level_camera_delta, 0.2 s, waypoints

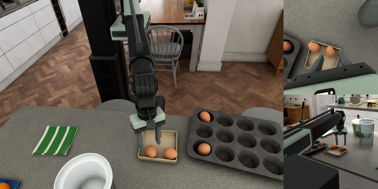R -10 581 393, 2 100 -10, -93 -2 -36, 56. Camera 1571, -4 65 76, 100 7 0

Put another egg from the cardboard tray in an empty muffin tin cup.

R500501500
